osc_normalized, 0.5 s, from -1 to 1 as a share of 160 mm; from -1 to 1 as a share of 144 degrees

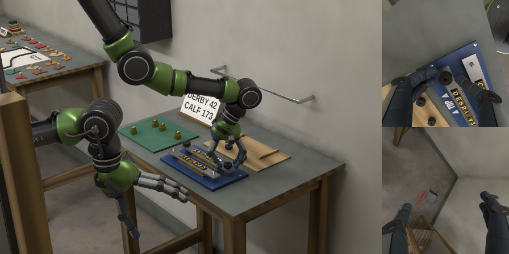R 362 -230 229, 67 -2 -74, 74 -2 67, 126, tips 0 -75 146, 12 74 147, -12 74 147. L 490 339 49, 4 1 -100, -99 -17 -4, 33, tips 0 26 145, 12 -24 146, -12 -24 146. Base. Camera 548 -1250 888, -10 91 -41, 100 9 -4

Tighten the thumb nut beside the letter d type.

[-0.002, 0.002, 0.001, 0.000, 0.000, 0.000, -1.00, 0.000, 0.000, 0.000, 0.000, 0.000, 0.000, 0.000, 0.000, 0.000, 0.006, -0.004, 0.000, -0.007, 0.008, 0.430, 0.48, 0.000, 0.000, 0.000, 0.000, 0.000, 0.000, 0.000, 0.000, 0.000, 0.000, 0.000, 0.000]
